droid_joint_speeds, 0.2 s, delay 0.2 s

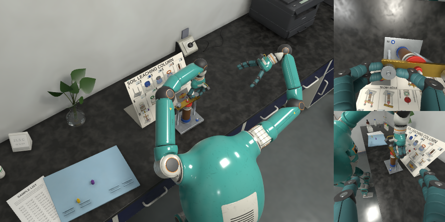R joints 46 85 25 83 137 -108 38, 416 -379 1145, 9 83 -55, 100 -8 4, 126, tips 0 -75 146, 12 74 147, -12 74 147. L joints 146 18 -101 60 -52 83 171, 500 -130 1006, 2 0 -100, -27 96 0, 24, tips 0 20 130, 12 -20 131, -12 -21 131. Torso joints 398. Base. Camera -676 599 2467, 59 -28 -76, -40 -92 2

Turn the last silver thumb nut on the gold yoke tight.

[0.00, 0.00, 0.00, 0.01, 0.00, 0.00, 0.01, 0.00, 0.000, 0.000, 0.000, 0.000, 0.000, 0.000, 0.000, 0.000, 0.000, -0.10, 0.00, 0.19, -0.03, -0.17, 0.12, -1.22, 0.82, 0.000, 0.000, -0.006, 0.000, -0.005, -0.002, 0.000, 0.001, -0.003, 0.000, 0.000, 0.000, 0.00]
